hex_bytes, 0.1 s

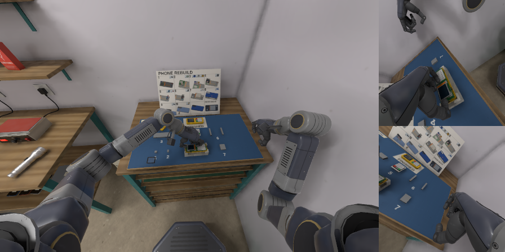R 309 460 361, -1 100 0, -8 0 100, 25, tips 17 19 107, 16 75 107, 6 43 74, -10 40 66, -21 39 60. L 10 554 374, 0 100 0, -100 0 -7, 30, tips 16 -16 107, 16 -77 107, 6 -44 74, -10 -40 65, -21 -39 58. Base. Camera 606, 0 72 69, 100 0 0

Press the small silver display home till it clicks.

800800800800800800BD780080080080080080080080080080080080080080080080A7F87F5800800800B158008008008008008008008008008008008007FE7FC812800800800
